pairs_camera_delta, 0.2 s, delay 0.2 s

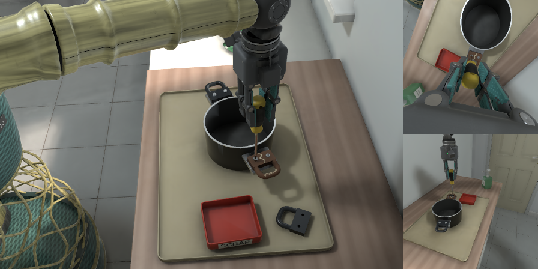R 106 -48 857, 6 69 73, 93 -30 21, 27. Camera 836, -5 -68 -73

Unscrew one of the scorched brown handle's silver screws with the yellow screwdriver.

position x=+2 y=+2 z=+1 rotation rx=-1.4 ry=-18.7 rz=-19.4 grip=-9
